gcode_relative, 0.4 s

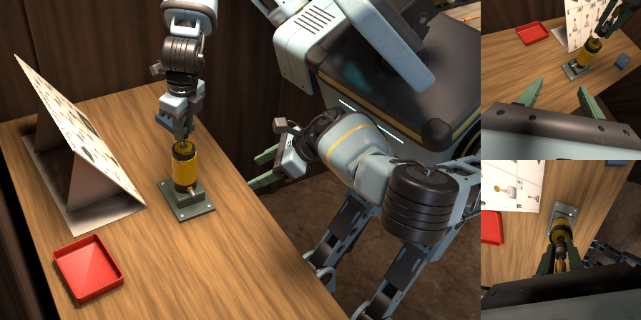R 394 -332 223, 1 0 -100, -94 -34 -1, 23. L 344 -125 227, 45 -55 -70, -78 -63 -1, 68. Base. Camera 956 511 1078, -48 -55 -68, -77 63 4

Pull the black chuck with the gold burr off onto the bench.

T1 G91 G1 X-5.7 Y-4.4 Z0.6 A0.0 B0.0 C-6.9 S0.1
